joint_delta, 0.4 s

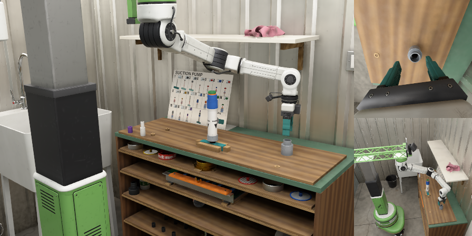R joints -6 69 94 70 -72 -80 5, 776 -303 121, -1 1 -100, 95 32 -1, 66. Torso joints 551. Base. Camera -676 -1023 607, 70 66 -26, 68 -74 -3

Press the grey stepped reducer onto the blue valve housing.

R503483502474516524524500 B500500500
